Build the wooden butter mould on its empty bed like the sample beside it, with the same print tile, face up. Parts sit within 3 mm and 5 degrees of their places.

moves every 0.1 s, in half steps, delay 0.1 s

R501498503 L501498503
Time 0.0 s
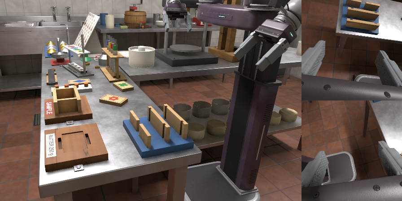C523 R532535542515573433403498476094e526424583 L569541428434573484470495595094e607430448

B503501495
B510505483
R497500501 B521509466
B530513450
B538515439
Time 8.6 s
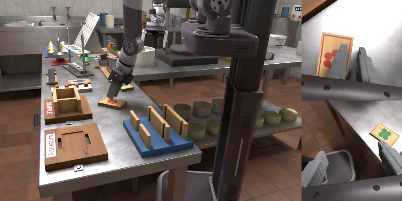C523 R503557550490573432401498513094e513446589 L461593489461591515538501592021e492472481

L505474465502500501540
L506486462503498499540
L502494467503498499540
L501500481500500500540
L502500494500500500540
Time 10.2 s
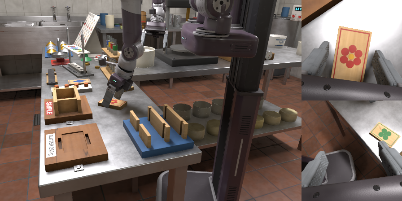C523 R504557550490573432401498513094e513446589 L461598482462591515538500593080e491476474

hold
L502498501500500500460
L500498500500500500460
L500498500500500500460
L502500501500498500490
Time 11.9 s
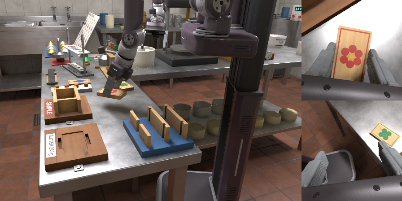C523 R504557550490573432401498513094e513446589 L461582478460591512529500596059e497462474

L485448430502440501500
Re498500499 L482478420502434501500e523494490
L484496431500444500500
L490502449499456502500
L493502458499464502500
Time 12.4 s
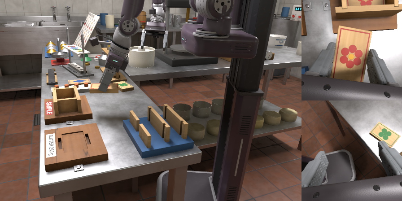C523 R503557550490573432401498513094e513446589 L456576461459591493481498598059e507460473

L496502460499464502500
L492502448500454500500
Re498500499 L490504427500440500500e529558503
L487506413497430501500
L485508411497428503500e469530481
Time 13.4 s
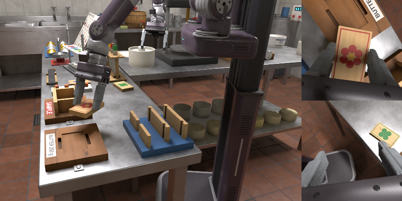C523 R504557550490573432401498513094e513446589 L450580421489590458402497519059e507482467

L490508421497428501500
L490512425497432501500
L490516432496438500500
L494522450496454500500
L498528471497472501500
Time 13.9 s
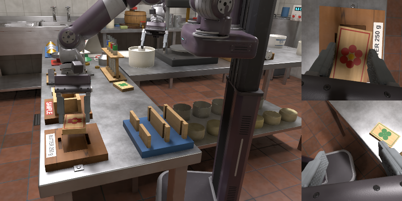C523 R503557550490573432401498513094e513446589 L448584405511589456405497470059e495497457

L501520487499486502500
L501508496
hold
hold
hold
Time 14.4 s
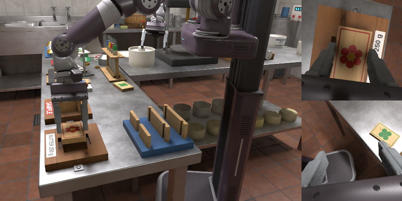C523 R504557550490573432401498513094e513446589 L447587403513589457407496464059e494501455

hold
hold
L503496503
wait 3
L503508499
L504520495501500503500
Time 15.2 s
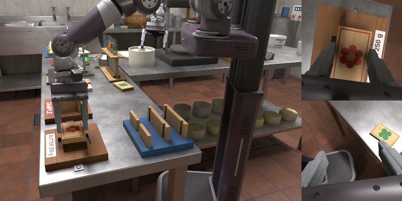C523 R504557550490573432401498513094e513446589 L448589403513589457407496464059e494502455

L504522495
L504516500
L504508506
L505504508
L504504506503500497500
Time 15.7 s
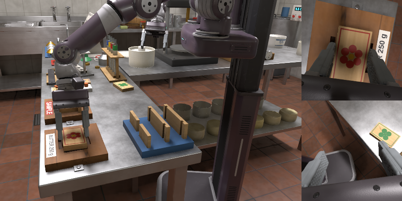C523 R504557550490573432401498513094e513446589 L448592403512590457407495464059e494504455

L502506501508500495500
L502506501
hold
L501500503500500500500
hold
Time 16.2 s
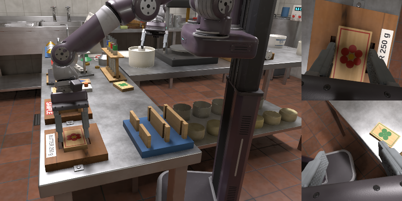C523 R504557550490573432401498513094e513446589 L448593403514591461407499464059e493506453

hold
L501500503500500500515
hold
L502498501
hold
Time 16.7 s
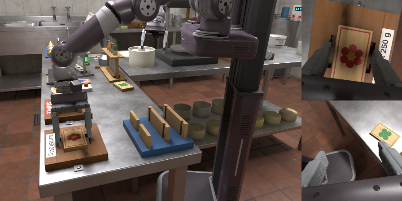C523 R503557550490573432401498513094e513446589 L448594403514591461407499464074e493506454

hold
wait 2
L501482503
L506466502
L527454508
L553450518
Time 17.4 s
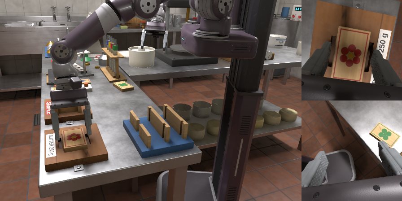C523 R503557550490573432401498513094e513446589 L449590403514591461407499464074e494500454

L579456529
L595464533501500498460
L603472534501500498460
L603476534501498498460
L603478534
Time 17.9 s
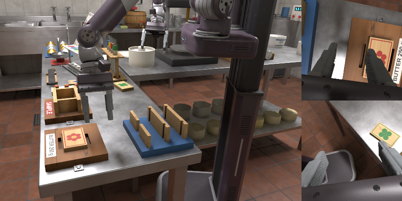C523 R504557550490573432401498513094e513446589 L470580410513591461407498464034e510481460

Re498500499 L601478533e555440519
Re500500500 L603478534e546434514
L601478533503500497500
L595484533
L585490529
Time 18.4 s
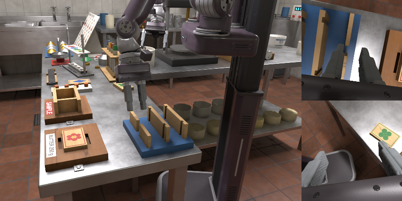C523 R504557550490573432401498513094e513446589 L496575418514591462407499464030e524467465

L565502521
L540510513
L517510507
L506504502
hold
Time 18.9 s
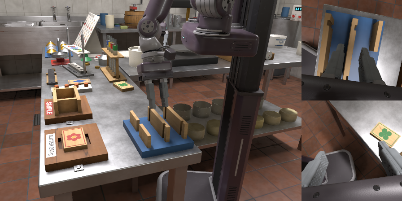C523 R504557550490573432401498513094e513446589 L507576422514591462407500464030e529466467

hold
L504508500
L504522500501500503500
L504534500e487520484
L500540500e478522481
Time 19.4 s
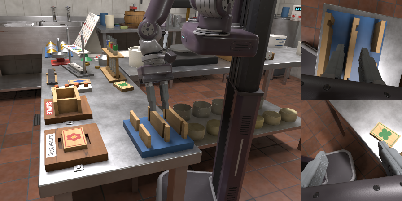C523 R504557550490573432401498513094e513446589 L507579422514592463407499464030e528468465

L500536500e479520483
L500524500
L502512501
hold
hold
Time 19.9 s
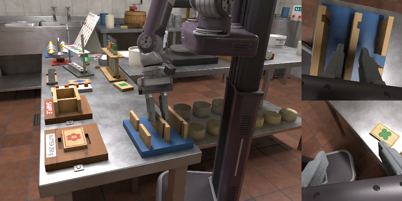C523 R504557550490573432401498513094e513446589 L507587422514592463407499464030e525472463

hold
L502498501500500500470
hold
hold
hold
